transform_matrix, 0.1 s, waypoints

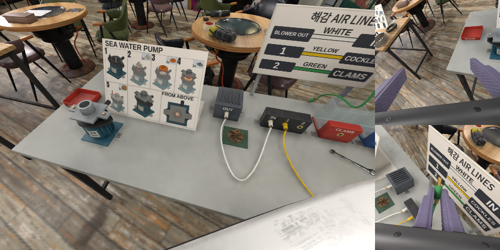R 380 -607 409, 76 18 -63, 24 -97 1, 14. L 361 470 366, 86 11 -51, -4 -96 -27, 128. Base. Head -17 50. Camera 143 -22 521, 61 -18 -77, -29 -96 0
right matrix: 0.608 0.244 0.755 0.380 0.163 -0.970 0.182 -0.607 0.777 0.013 -0.630 0.409; gripper: 0.014
left matrix: 0.517 -0.040 0.855 0.361 -0.254 -0.961 0.109 0.470 0.817 -0.274 -0.507 0.366; gripper: 0.128
base: 0.000 0.000 0.000
head: -0.292 0.880

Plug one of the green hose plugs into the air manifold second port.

right matrix: 0.598 0.224 0.769 0.379 0.141 -0.975 0.174 -0.607 0.789 0.005 -0.615 0.415; gripper: 0.000
left matrix: 0.520 -0.028 0.854 0.361 -0.248 -0.961 0.119 0.470 0.818 -0.273 -0.507 0.366
head: -0.288 0.880
